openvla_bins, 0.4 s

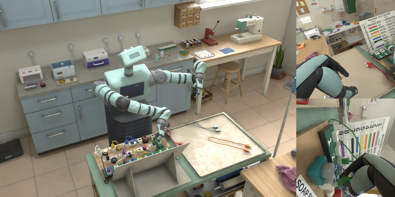R 44 280 1860, -57 82 9, 27 29 -92, 0, tips -1 34 101, 15 46 105, 6 37 53. L 310 -26 1989, -44 84 30, -41 -49 77, 16, tips 13 -19 105, 12 -59 105, 5 -36 62. Base. Camera 1320, -2 -84 -55

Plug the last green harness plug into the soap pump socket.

125 131 130 128 128 128 0 131 128 128 128 128 128 128 128 128 128 128 128 128 128 128 51 128 128 128 128 128 128 128 128 128 128 128 128
